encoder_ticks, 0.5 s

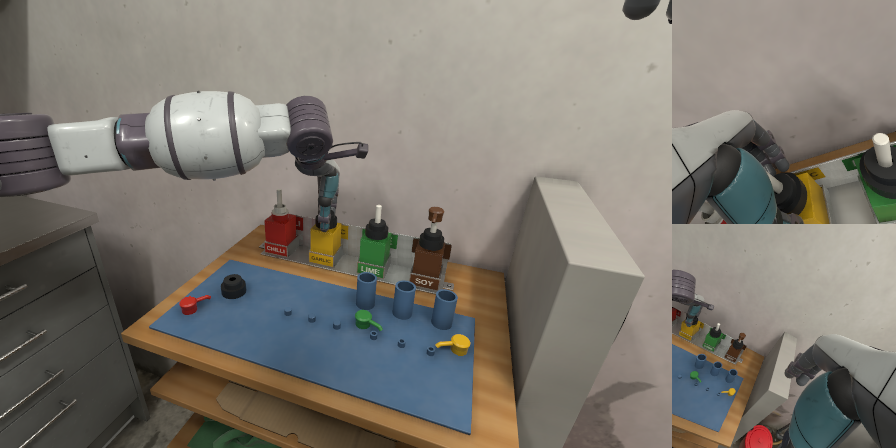R joints 130 70 -52 122 -88 108 -130, 520 -330 509, 0 0 -100, 100 0 0, 119, tips 21 -14 152, 30 130 154, 6 130 155. L joints 108 26 -81 80 46 -84 76, 922 87 119, 0 -1 -100, -92 -38 0, 56, tips 21 -20 153, 30 -96 155, 6 -96 154. Torso joints 452. Camera 255 -270 472, 80 40 -44, 46 -89 2
3531,2841,1453,3436,1048,3275,570,119,21,-14,152,30,130,154,6,130,155,3275,2348,1126,2953,2577,1098,2912,56,21,-20,153,30,-96,155,6,-96,154,452

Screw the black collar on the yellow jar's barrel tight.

3532,2841,1453,3435,1049,3275,570,119,21,-14,152,30,130,154,6,130,155,3289,2179,1132,2711,2576,783,3345,56,21,-20,153,30,-96,155,6,-96,154,451
